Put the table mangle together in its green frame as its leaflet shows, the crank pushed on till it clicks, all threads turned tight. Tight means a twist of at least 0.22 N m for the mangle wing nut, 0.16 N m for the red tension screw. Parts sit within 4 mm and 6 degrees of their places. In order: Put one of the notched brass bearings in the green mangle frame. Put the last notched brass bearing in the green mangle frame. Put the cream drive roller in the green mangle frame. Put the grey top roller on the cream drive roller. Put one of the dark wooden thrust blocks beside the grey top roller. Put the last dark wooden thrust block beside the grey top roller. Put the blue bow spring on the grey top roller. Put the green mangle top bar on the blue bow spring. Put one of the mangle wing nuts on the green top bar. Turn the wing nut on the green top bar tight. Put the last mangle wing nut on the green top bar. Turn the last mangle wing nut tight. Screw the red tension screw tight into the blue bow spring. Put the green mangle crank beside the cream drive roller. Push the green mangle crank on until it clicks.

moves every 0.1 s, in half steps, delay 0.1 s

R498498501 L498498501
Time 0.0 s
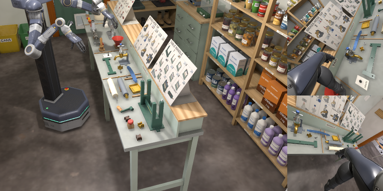C537 R381741713500600500595500467096t515488623i521606624m504606625r487607622l472604602e301736691 L432733808500600500405500533096t515512623i521394624m504394625r487393622l472396602e392722882

R498500501 L498500501
Re494498506 Le496498501
Re489494510 Le491494503
Re484490514 Le487490505
Re481488517 Le485488505
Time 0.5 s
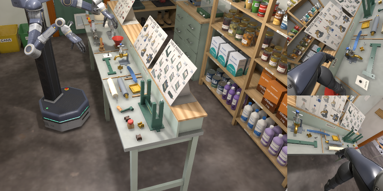C537 R381741713500600500595500467096t515488623i521606624m504606625r487607622l472604602e300735692 L432733808500600500406500533096t515512623i521394624m504394625r487393622l472396602e391721882

Re481486519 Le484486503
Re483486519 Le484486503
Re486488515 Le486488503
R498498501e489490510 Le490490501
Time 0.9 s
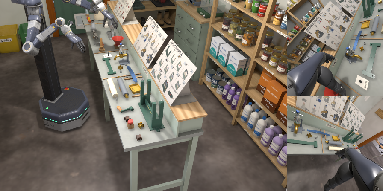C537 R381741713500600500595500467096t515488623i521606624m504606625r487607622l472604602e295732696 L432733808500600500406500533096t515512623i521394624m504394625r487393622l472396602e388718883

Re494494506 L498498501
hold
hold
L498488530500504500500
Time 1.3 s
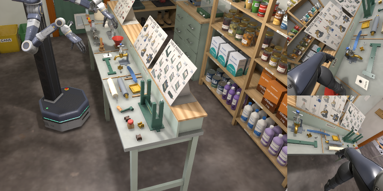C537 R381741713500600500595500467096t515488623i521606624m504606625r487607622l472604602e294731698 L432733808500600500405500533096t515512623i521394624m504394625r487393622l472396602e386717884

L499476564500508500500
L500472597500512500500
L499472619500514500500e436500571
L499478630500514500500e424502569
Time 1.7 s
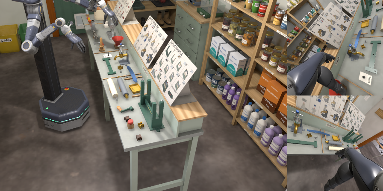C537 R381741713500600500595500467096t515488623i521606624m504606625r487607622l472604602e294731698 L432729820500600500407500538096t515512623i521394624m504394625r487393622l472396602e380717892

L499484632500512500500e422504557
L501490629500512500500e427506545
L500496627500514500500e435504533
L500500616500514500500e447502525
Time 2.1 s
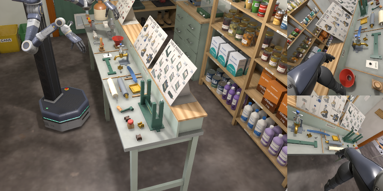C537 R381740713500600500595500467096t515488623i521606624m504606625r487607622l472604602e294731698 L433725849500600500412500547096t515512623i521394624m504394625r487393622l472396602e363718905

L500504602500512500500e460498518
L499506577502510499500
L499504551502506499500
L498502524
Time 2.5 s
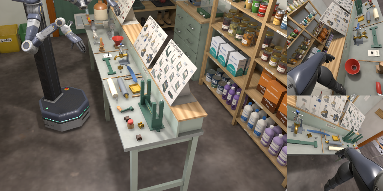C537 R381740713500600500595500467096t515488623i521606624m504606625r487607622l472604602e294731697 L433726871500600499417501555096t515512623i521394624m504394625r487393622l472396602e353718909

L498500507
hold
hold
L497498499500502500500
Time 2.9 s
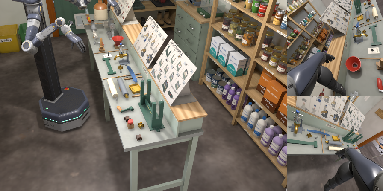C537 R381741713500600500595500467096t515488623i521606624m504606625r487607622l472604602e294731697 L433727875500600500417500556096t515512623i521394624m504394625r487393622l472396602e352718909

hold
L497498499500500500500 B502498501
B506493504
B513486508
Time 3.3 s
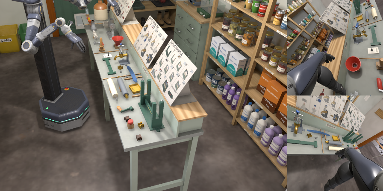C537 R381740713500600500595500468096t515488623i521606624m504606625r487607622l472604602e294731697 L433727875500600500417500556096t515512623i521394624m504394625r487393622l472396602e352718909

B520479513
B527472517
B532466520
B537461523
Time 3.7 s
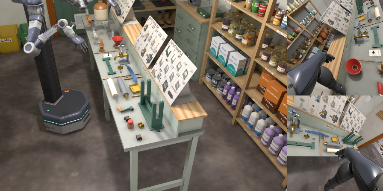C537 R389740706500600500596500471096t515488623i521606624m504606625r487607622l472604602e303731686 L435727869500600500415500553096t515512623i521394624m504394625r487393622l472396602e353718900

B541457526
B544454527
B545453528
B546452529
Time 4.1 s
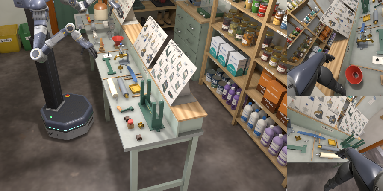C537 R408740689500600500598500478096t515488623i521606624m504606625r487607622l472604602e324731664 L441727856500600500411500546096t515512623i521394624m504394625r487393622l472396602e357718881

B546452529
B545454528
B542457527
B539460524
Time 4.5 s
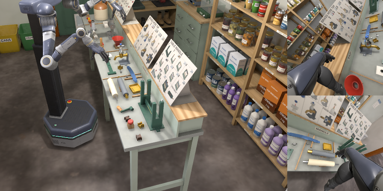C537 R431741673500600500599500487096t515488623i521606624m504606625r487607622l472604602e349731641 L449727842500600500408500538096t515512623i521394624m504394625r487393622l472396602e363718860

B534464521
B528470518
B522476514
B516483510
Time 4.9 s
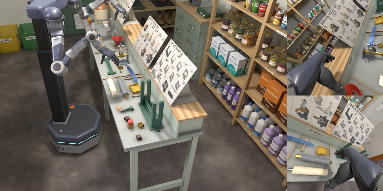C537 R449741662500600500600500494096t515488623i521606624m504606625r487607622l472604602e369731624 L456727832500600500405500532096t515512623i521394624m504394625r487393622l472396602e368718844

B509490506
hold
hold
hold
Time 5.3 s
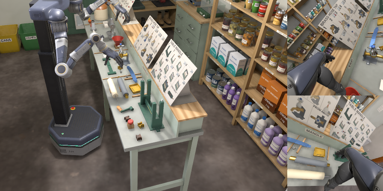C537 R455741659500600500600500496096t515488623i521606624m504606625r487607622l472604602e375731620 L458727829500600500405500530096t515512623i521394624m504394625r487393622l472396602e370718839

hold
hold
hold
hold
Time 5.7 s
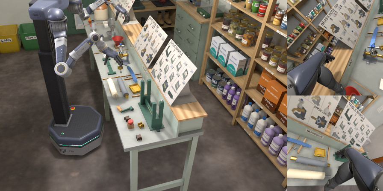C537 R454740660500600500600500496096t515488623i521606624m504606625r487607622l472604602e375731620 L458727830500600500405500530096t515512623i521394624m504394625r487393622l472396602e370718840

hold
hold
hold
hold
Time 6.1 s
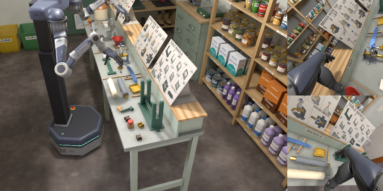C537 R454740660500600500600500496096t515488623i521606624m504606625r487607622l472604602e375731620 L458727829500600500405500530096t515512623i521394624m504394625r487393622l472396602e370718840

Ri501500500r500495501
Rm501500500r500472499l501485506
Ri502500500m502500500r501440477l505454502
Rr502442452l507437477
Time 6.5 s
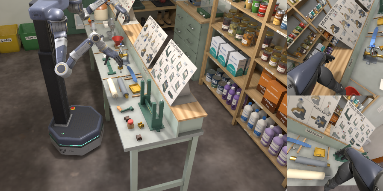C537 R454741660500600500600500496096t515488623i522605624m504606625r487588622l472595606e375731620 L458727829500600500405500530096t515512623i521394624m504394625r487393622l472396602e370718840

Rr505467448l506453454
Rr503492468l504482457
Rr500500488l500499479
Rl501500495
